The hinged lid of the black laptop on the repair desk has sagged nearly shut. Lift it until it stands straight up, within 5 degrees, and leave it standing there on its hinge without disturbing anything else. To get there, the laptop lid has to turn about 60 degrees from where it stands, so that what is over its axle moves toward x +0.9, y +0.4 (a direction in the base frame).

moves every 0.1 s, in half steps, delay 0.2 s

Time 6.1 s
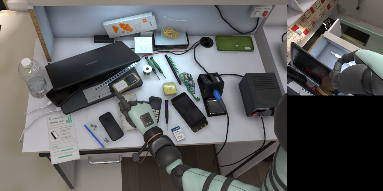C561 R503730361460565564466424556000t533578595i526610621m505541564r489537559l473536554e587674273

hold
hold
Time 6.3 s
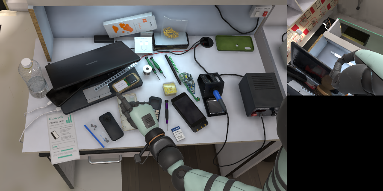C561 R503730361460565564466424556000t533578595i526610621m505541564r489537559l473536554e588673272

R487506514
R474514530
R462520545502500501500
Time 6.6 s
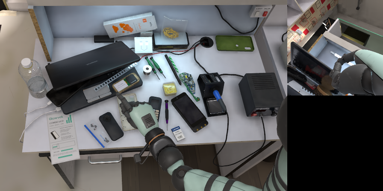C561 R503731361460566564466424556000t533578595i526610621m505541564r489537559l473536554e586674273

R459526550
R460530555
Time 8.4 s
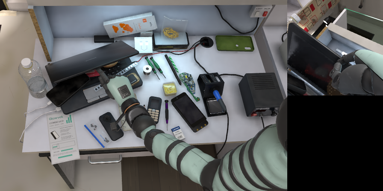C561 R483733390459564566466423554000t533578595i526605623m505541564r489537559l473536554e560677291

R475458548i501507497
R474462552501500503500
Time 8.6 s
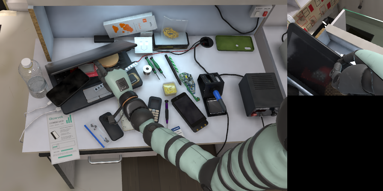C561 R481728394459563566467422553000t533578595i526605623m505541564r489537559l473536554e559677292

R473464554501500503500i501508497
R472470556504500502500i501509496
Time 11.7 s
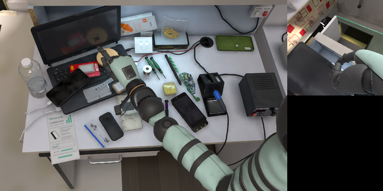C561 R487709391460566564465425556000t533578595i526610621m505541564r489537559l473536554e568677281

hold
hold
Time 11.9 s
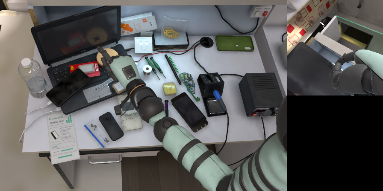C561 R487709391460566564465425556000t533578595i526610621m505541564r489537559l473536554e568677281

hold
hold
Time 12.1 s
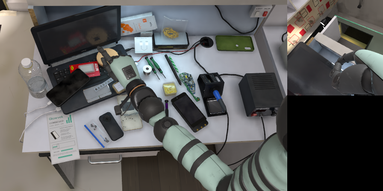C561 R487709391460566564465425556000t533578595i526610621m505541564r489537559l473536554e568677281

hold
hold
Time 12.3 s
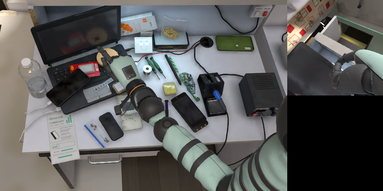C561 R487709391460566564465425556000t533578595i526610621m505541564r489537559l473536554e568677281

done
